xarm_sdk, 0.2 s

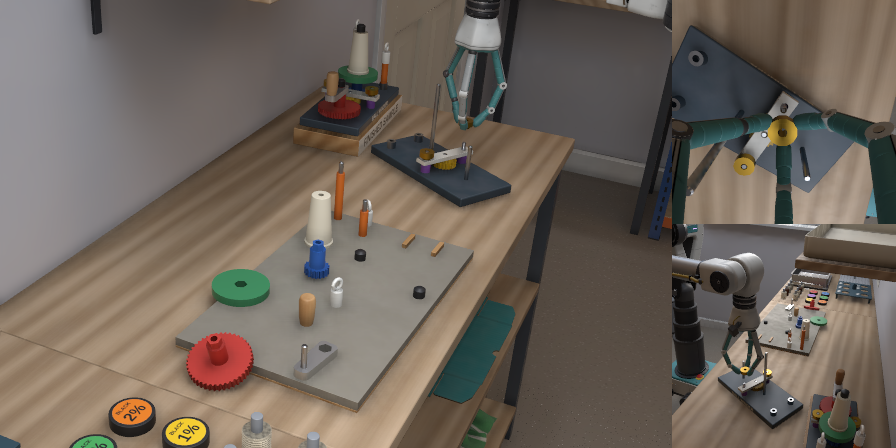R 619 -518 107, 0 1 -100, -93 37 0, 22, tips 0 -19 199, 14 8 199, -15 8 199. Base. Camera 55 1030 746, 42 -78 -47, -87 -50 6
arm.set_servo_cartesian([618.7, -518.1, 106.7, -179.9, 0.4, -111.7])
arm.set_gripper_position(107)
arm.move_thumb(0.0, -18.7, 198.5)
arm.move_index(14.4, 7.7, 198.7)
arm.move_middle(-15.0, 8.4, 198.8)
base.move(0.0, 0.0, 0.0)

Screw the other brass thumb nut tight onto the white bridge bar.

arm.set_servo_cartesian([620.5, -523.2, 82.9, -179.6, 0.1, -111.8])
arm.set_gripper_position(35)
arm.move_thumb(0.0, -11.8, 196.5)
arm.move_index(6.2, 2.0, 195.7)
arm.move_middle(-6.1, 2.6, 195.8)
